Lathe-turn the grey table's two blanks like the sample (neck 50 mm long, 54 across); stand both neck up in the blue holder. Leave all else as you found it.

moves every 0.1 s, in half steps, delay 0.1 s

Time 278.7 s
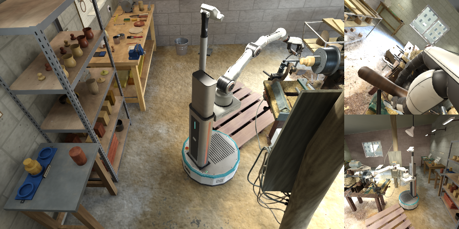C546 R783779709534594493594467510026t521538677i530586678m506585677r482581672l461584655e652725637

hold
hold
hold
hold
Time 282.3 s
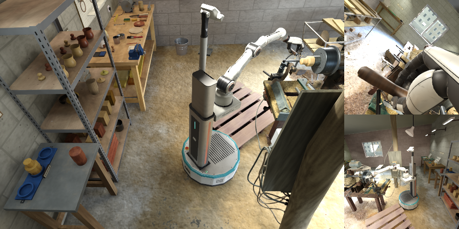C546 R783778709534594493594467509026t521538677i530586678m506585677r482581673l461584655e651725637

hold
hold
hold
hold
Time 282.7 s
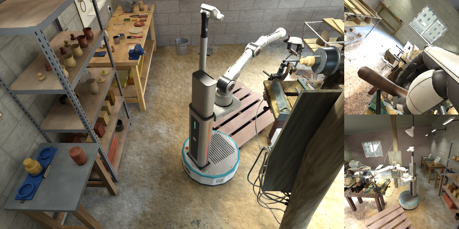C546 R783778709534594493594467509026t521538677i530586678m506586677r482581673l461584655e651725637

hold
R502498486
hold
hold
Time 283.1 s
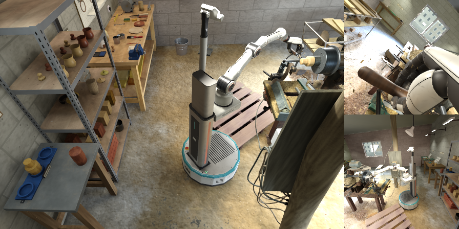C546 R783778709534594493594467509026t521538677i530586678m506586677r482581673l461584655e651725637

hold
hold
hold
hold
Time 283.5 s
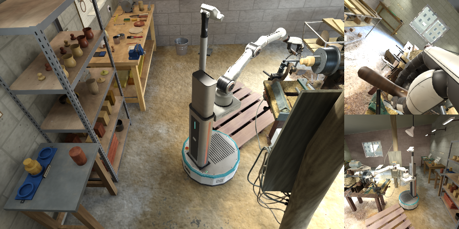C546 R783778709534594493594467509026t521538677i530586678m506586677r482581673l461584655e651725636

hold
hold
hold
hold
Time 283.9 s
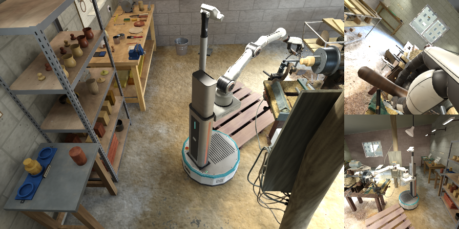C546 R783778709534594493594467509026t521538677i530586678m506586677r482581673l461584655e651725636

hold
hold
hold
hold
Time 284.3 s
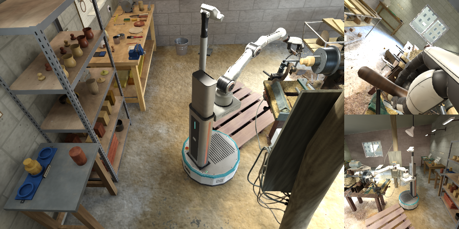C546 R783778709534594493594467509026t521538677i530586678m506586677r482581673l461584655e651725636

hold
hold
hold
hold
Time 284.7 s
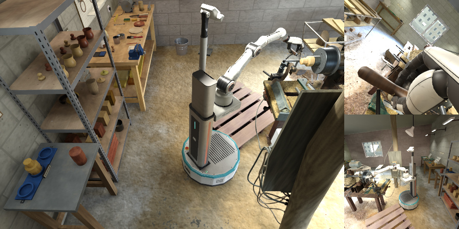C546 R783778709534594493594467509026t521538677i530586678m506586677r482581673l461584655e651725636

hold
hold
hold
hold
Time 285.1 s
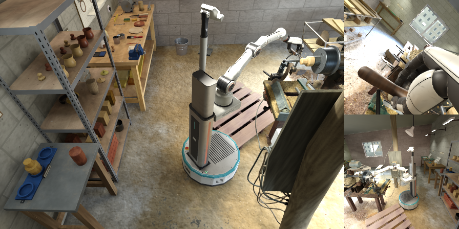C546 R783778709534594493594467509026t521538677i530586678m506585677r482581673l461584655e651725636

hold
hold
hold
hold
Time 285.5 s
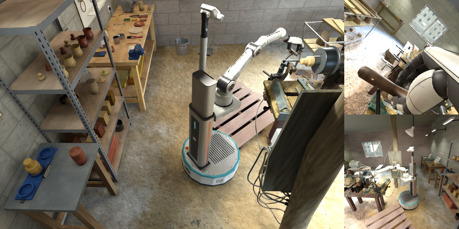C546 R783778708534594493594467509026t521538677i530586678m506585677r482581673l461584655e651725636

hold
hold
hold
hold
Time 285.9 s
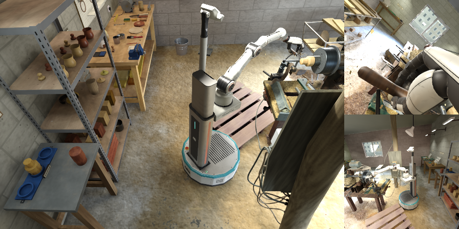C546 R783778708534594493594467509026t521538677i530586678m506585677r482581673l461584655e651725636

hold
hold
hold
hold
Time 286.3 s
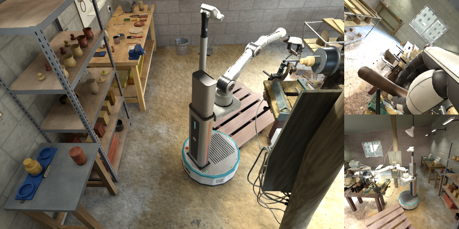C546 R783778708534594493594467509026t521538677i530586678m506585677r482581673l461584655e651725636

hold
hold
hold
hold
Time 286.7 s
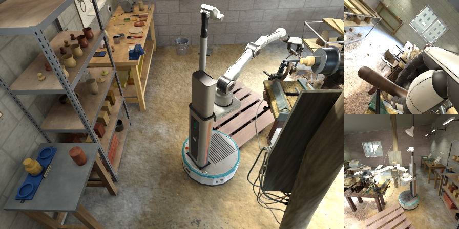C546 R783778708534594493594467509026t521538677i530586678m506585677r482581673l461584655e651725636

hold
R500498487
hold
hold
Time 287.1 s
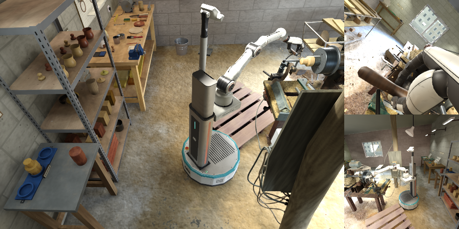C546 R783779708534594493594467509026t521538677i530586678m506585677r482581673l461584655e651724636

hold
hold
hold
hold
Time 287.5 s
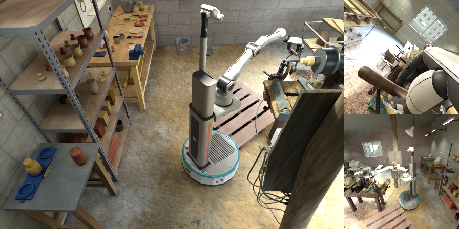C546 R783778708534594493594467509026t521538677i530586678m506586677r482581673l461584655e651724636

hold
hold
hold
hold
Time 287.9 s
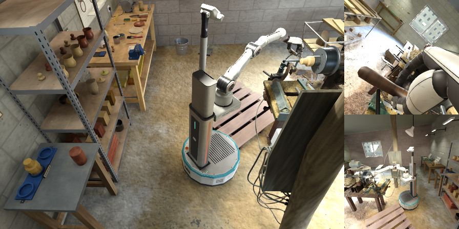C546 R783778708534594493594467509026t521538677i530586678m506586677r482581673l461584655e651724636

hold
hold
hold
R503498487
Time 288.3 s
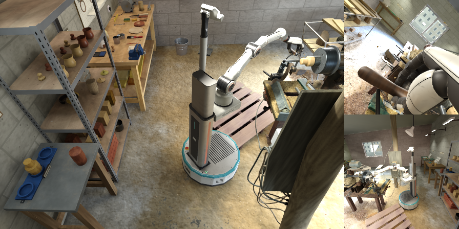C546 R783778708534594493594467509026t521538677i530586678m506586677r482581673l461584655e651724636

hold
hold
hold
hold
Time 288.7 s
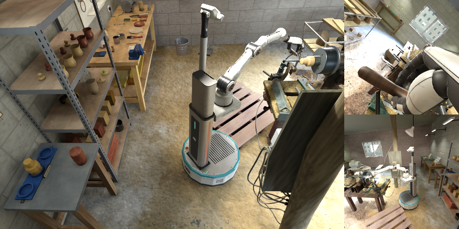C546 R783778708534594493594467509026t521538677i530586678m506586677r482581673l461584655e651724636

hold
hold
R502498486
hold
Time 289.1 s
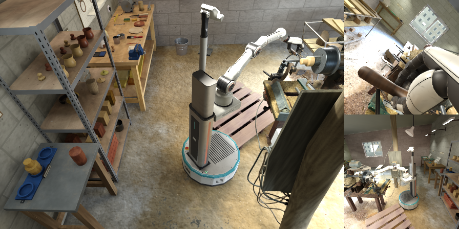C546 R783778708534594493594467509026t521538677i530586678m506586677r482581673l461584655e651724636

hold
hold
hold
hold
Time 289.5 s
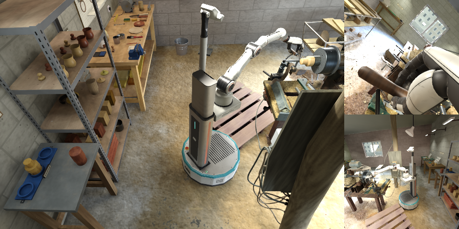C546 R783778708534594493594467509026t521538677i530586678m506586677r482581673l461584655e651724636

hold
hold
hold
R502498486498500501500
